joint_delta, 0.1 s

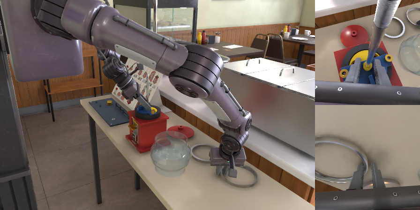R joints 63 44 -107 63 -29 14 53, 549 -268 20, 21 37 -91, -87 50 0, 16. L joints 79 47 -123 124 -13 -51 -74, 426 73 176, 59 -27 -76, -42 -91 0, 27. Torso joints 877. Base. Camera -65 -845 618, 47 79 -39, 86 -50 1

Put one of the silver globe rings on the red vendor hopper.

R500500500499499501500484 B500500500
